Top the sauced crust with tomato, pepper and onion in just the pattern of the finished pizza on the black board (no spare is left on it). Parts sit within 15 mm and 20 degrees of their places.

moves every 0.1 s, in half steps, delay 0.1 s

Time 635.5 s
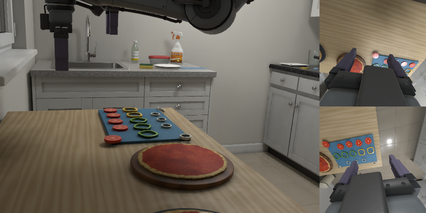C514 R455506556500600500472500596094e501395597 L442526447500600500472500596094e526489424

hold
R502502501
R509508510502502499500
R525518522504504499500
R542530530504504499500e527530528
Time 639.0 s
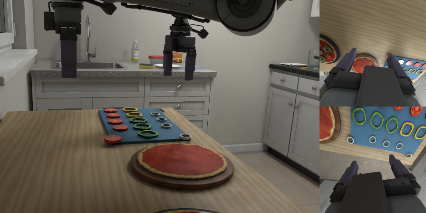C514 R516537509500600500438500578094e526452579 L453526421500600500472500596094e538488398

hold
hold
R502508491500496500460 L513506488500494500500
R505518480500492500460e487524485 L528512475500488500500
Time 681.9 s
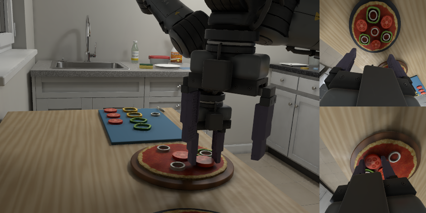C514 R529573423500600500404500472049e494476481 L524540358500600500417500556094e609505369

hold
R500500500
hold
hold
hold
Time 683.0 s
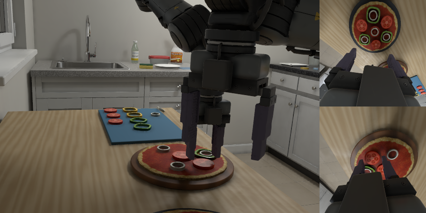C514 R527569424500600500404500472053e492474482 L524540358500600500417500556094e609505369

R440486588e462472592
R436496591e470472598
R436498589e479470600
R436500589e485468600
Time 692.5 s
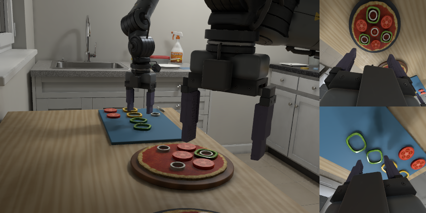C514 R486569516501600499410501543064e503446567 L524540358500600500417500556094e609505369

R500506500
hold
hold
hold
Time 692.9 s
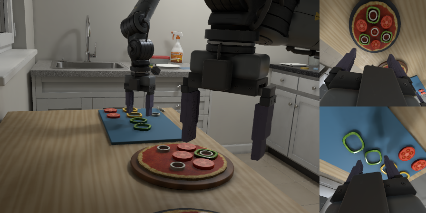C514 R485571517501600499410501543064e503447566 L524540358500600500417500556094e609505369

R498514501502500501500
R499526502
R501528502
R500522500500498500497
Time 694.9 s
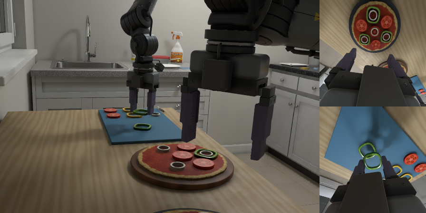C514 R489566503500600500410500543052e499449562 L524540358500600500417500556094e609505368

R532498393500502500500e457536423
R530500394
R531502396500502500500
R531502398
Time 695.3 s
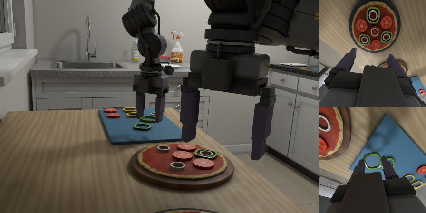C514 R496566479500600500410499545053e490456545 L524540358500600500417500556094e609505368

R531500396500502500500e475532399
R531498396
R531498396500502500500
R532500395
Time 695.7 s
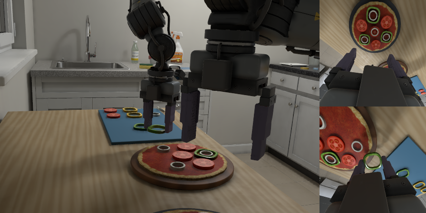C514 R503566456500600500411499546052e485464523 L524540358500600500417500556094e609505368

R532502395500502500500
R531500396500502500500e511516393
R530502400500502500500e516512396
R525506412500502500500e521512413
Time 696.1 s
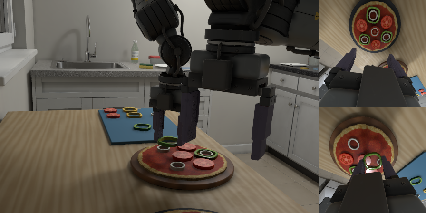C514 R510566432500600501412499547052e486470499 L524540358500600500417500556094e609505368

R521508429e524510431
R512510455
R506514477
R502512493
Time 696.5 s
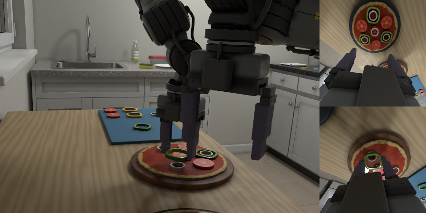C514 R514568419500600501412499548052e491472483 L524540358500600500417500556094e609505369

hold
R500502500
hold
hold
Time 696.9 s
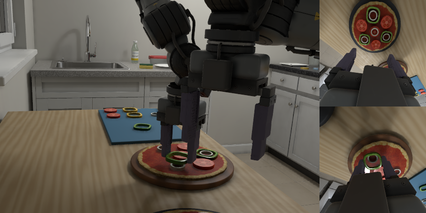C514 R514570418500600501412500548052e492473482 L524540358500600500417500556094e609505369

hold
R501512502
R501524502498502501500
R501522502
R498514501500500500510
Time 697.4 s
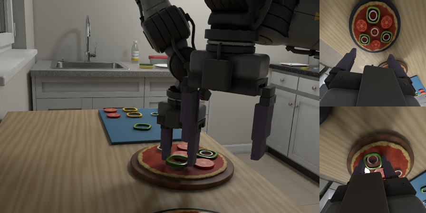C514 R514572418500600500413500548052e492474483 L524540358500600500417500556094e609505369

R500508500499500498508
hold
R501500502500500500500
hold
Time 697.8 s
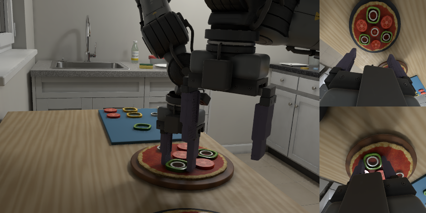C514 R514575419500600500413501549052e493475483 L524540358500600500417500556094e609505369

hold
hold
hold
hold
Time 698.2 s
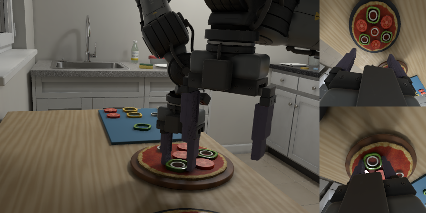C514 R514574419500600500413500549059e493475483 L524540358500600500417500556094e609505369

hold
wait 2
R499480502
R497462511
R484462546500494500500
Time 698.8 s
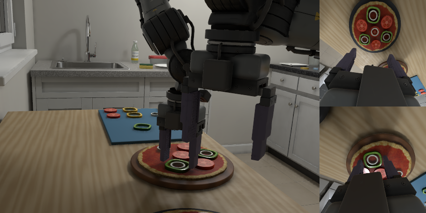C514 R514571419500600500413500549060e492475484 L524540358500600500417500556094e609505369

R474472582500490500504e464474577
R469486602500488500500
R469494604500486500500
R470500606502486499500
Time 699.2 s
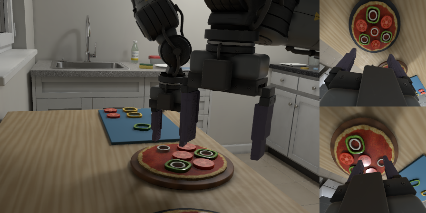C514 R508566437500600500409500542061e486470499 L524540358500600500417500556094e609505369

R468500607500486500500e491470600
R466500607500484500500
R468500607500484500500
R469500604500486500500
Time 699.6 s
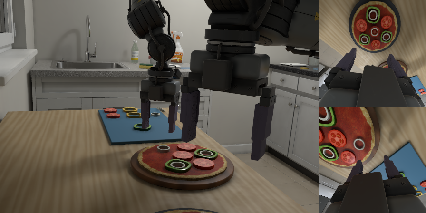C514 R501566461500600500405500531064e484463522 L524540358500600500417500556094e609506369

R468502605500486500500e521460594
R468502605500486500500e525458588
R468504605500486500500e530460583
R472510593500486500500e532472570
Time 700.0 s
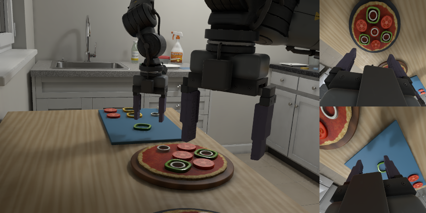C514 R494566485500600500402500520064e488455544 L524540358500600500417500556094e609505369

R476514576500488500500e529482550
R487518548
R493520525
R498514509
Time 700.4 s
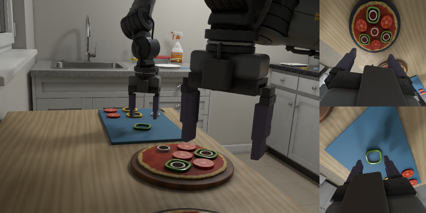C514 R490570499500600500401500513064e494450556 L524540358500600500417500556094e609505369

R501506502
hold
R499502498
hold
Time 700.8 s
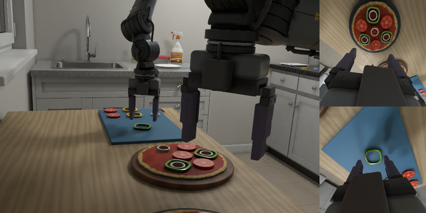C514 R490571500500600500401500513064e495451556 L524540358500600500417500556094e609505369

R500500500
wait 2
R498512499500502500500
R497526497502504499500
R499528496502504499500
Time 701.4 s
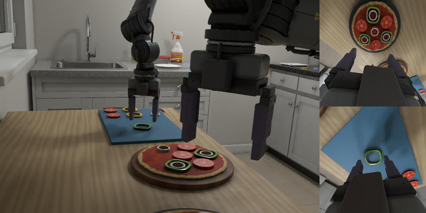C514 R490572500500600500401500514064e495452555 L524540358500600500417500556094e609505369

R499522498501502502497
R501514502
R500508500
R500504500500500500496
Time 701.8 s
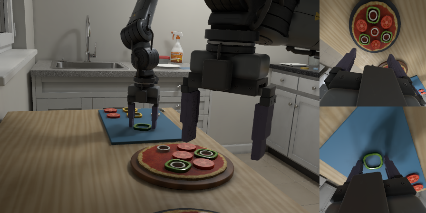C514 R490577499500600501401499516064e494455553 L524540358500600500417500556094e609505368

R500500500
R500500500499500498497
hold
R498500501500500500497
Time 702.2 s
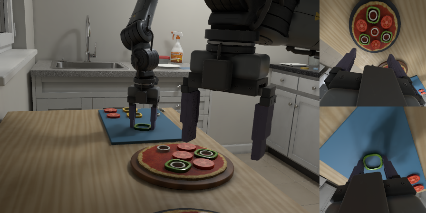C514 R490578499500600500401500516057e494455553 L524540358500600500417500556094e609505369

hold
R500496500
R500486500
R501472498500498500497
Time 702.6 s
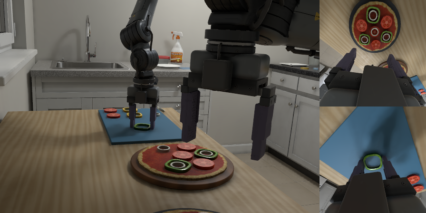C514 R489577499500600500401500516055e494455553 L524540358500600500417500556094e609505369

R504462486500488500496
R507458473500476500508
R513466459500468500500e477486477
R514478448500466500508
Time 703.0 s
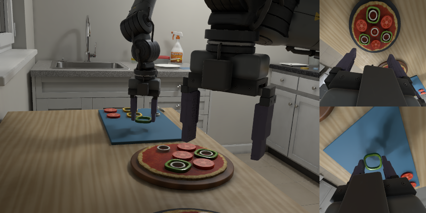C514 R490570496500600500400500506053e493452554 L524540358500600500417500556094e609505369

R517488443500464500500
R519492443500462500500
R517496443500462500500
R517500441500464500500
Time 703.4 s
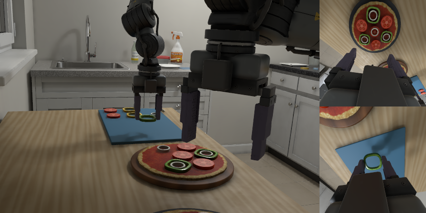C514 R494566484500600500402500478052e488452544 L524540358500600500417500556094e609505368

R517500441500464500500
R519500443500464500500
R517500443500464500500e480506437
R517500443500462500500
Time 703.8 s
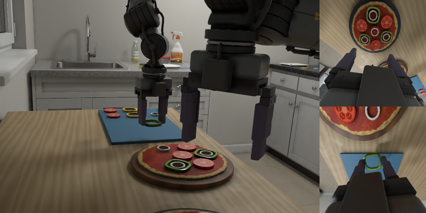C514 R498566471500600500413500452052e483455532 L524540358500600500417500556094e609505368

R517500443500462500500
R519500443500464500500
R517502443500464500500
R517504443500464500500
